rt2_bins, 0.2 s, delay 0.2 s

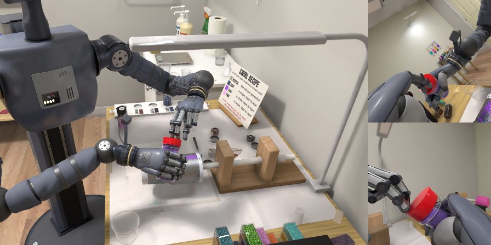R 501 198 207, 30 80 -52, 85 2 52, 0, tips 16 45 119, 22 52 123, 4 47 120, -12 52 122, -28 62 109. L 434 244 246, 38 -45 -81, -33 75 -57, 70, tips 15 -4 125, 24 -91 126, 6 -87 125, -10 -40 66, -21 -39 59. Base. Camera 1021 -251 811, -63 54 -56, 64 77 3

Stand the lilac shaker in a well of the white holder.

0 128 128 128 128 128 128 255 128 128 128 128 128 128 128 128 128 128 128 128 128 128 128 131 122 140 120 128 128 56 128 128 128 127 127 128 128 127 128 128 128 128 128 128 128 128 128 128
